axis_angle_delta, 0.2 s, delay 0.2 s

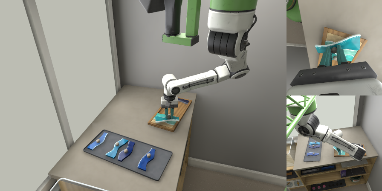R 620 -136 70, 0 0 -100, 83 55 0, 21. Base. Camera 145 760 802, 51 -70 -50, -82 -57 -4

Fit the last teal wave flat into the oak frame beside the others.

position: 2.6 -7.5 -0.1; rotation: -0.01 -0.05 -1.00 17.2; gripper: 1.2
base: 0.0 0.0 0.0
